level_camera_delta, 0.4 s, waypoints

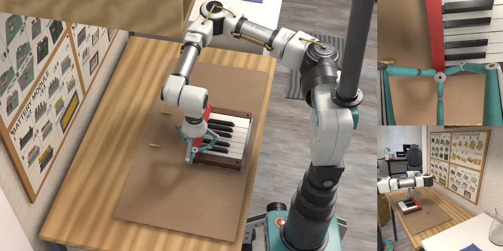R 5 1473 1090, 0 100 0, 67 0 -74, 20, tips 0 -17 166, 15 7 167, -14 8 166. Base. Camera 1513, -1 77 64, 100 1 0

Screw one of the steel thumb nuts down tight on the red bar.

R499499501500591499485t500501499i498499499m501499499 B500500500
